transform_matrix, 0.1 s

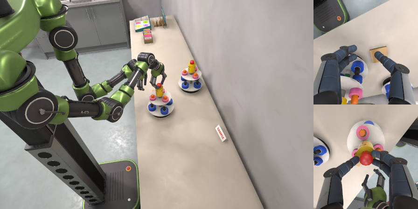R 511 274 246, 0 -1 -100, -85 -52 0, 27, tips 0 -23 144, 12 21 146, -12 21 146. L 405 412 131, 0 0 -100, 47 88 0, 41, tips 0 30 146, 12 -29 147, -12 -28 146. Base. Camera 438 -641 1044, 3 68 -73, 99 -13 -7
right matrix: 0.519 -0.855 0.003 0.511 -0.855 -0.519 -0.006 0.274 0.006 0.001 -1.000 0.246; gripper: 0.027; thumb: 0.000 -0.023 0.144; index: 0.012 0.021 0.146; middle: -0.012 0.021 0.146
left matrix: -0.881 0.473 -0.001 0.405 0.473 0.881 0.001 0.412 0.002 0.001 -1.000 0.131; gripper: 0.041; thumb: 0.000 0.030 0.146; index: 0.012 -0.029 0.147; middle: -0.012 -0.028 0.146
base: 0.000 0.000 0.000

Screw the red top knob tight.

right matrix: 0.322 -0.947 0.001 0.511 -0.947 -0.322 -0.007 0.273 0.007 0.002 -1.000 0.245; gripper: 0.009; thumb: 0.000 -0.009 0.140; index: 0.012 0.010 0.143; middle: -0.012 0.010 0.143
left matrix: -0.881 0.473 -0.001 0.405 0.473 0.881 0.002 0.412 0.002 0.002 -1.000 0.131; thumb: 0.000 0.029 0.145
